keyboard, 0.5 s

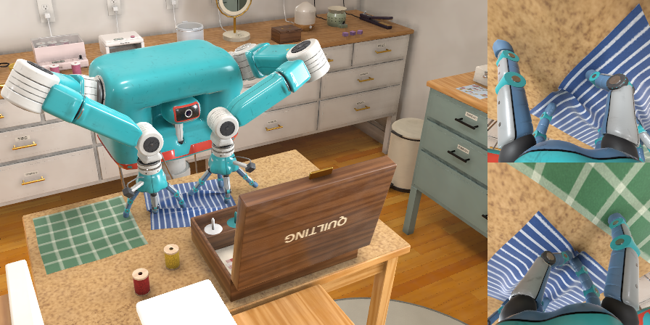R -237 782 1104, 1 100 1, -26 -1 97, 0, tips 0 -2 121, 76 0 122, 0 12 121, -75 0 122. L -57 781 1191, -1 100 1, 24 1 -97, 67, tips 0 41 123, 92 0 112, 0 -38 124, -92 0 112. Base. Camera 794, 0 50 87, 100 0 0

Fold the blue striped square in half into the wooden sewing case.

R> x1 L> x39 thumb 0 -16 -4 index -7 0 6 middle 0 19 -6 ring 8 0 6
